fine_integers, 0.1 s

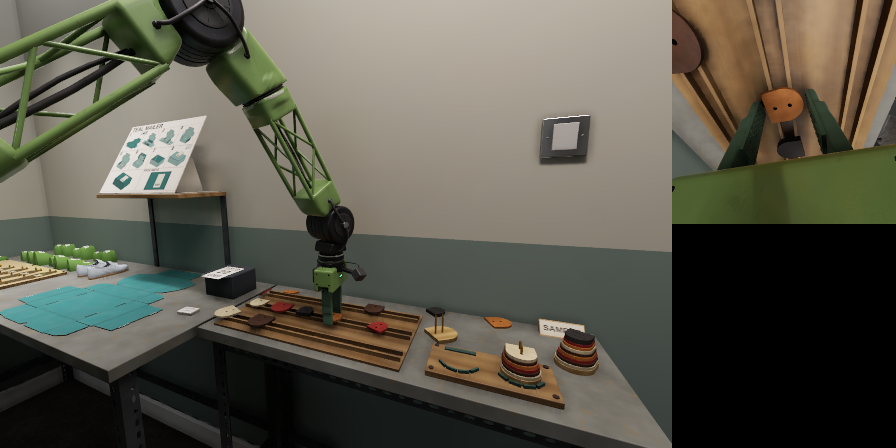R 858 119 17, 0 0 -100, -82 -57 -1, 52. Base. Camera 461 -479 357, 56 81 -14, 82 -57 -2
85798,11950,1738,-27805,14506,-43,5232,0,0,0

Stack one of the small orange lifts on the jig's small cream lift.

85797,11951,1744,-27805,14505,-44,3532,5,-2,0
